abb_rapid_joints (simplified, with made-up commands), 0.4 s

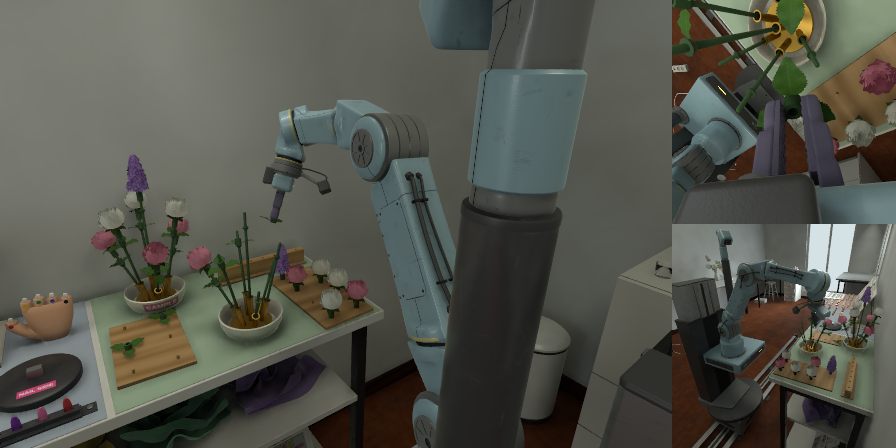R joints 11 27 5 71 -15 109 -99, 585 2 246, -8 39 -92, 82 -49 -28, 13. Torso joints 357. Base. Camera -179 392 534, 76 -55 -35, -59 -81 0
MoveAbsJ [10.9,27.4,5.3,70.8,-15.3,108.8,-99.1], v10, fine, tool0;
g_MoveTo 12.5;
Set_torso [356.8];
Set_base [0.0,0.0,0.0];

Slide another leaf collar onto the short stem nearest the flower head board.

MoveAbsJ [13.6,32.4,4.3,75.7,-6.6,103.6,-102.4], v200, fine, tool0;
g_MoveTo 0.0;
Set_base [0.0,-0.1,0.0];
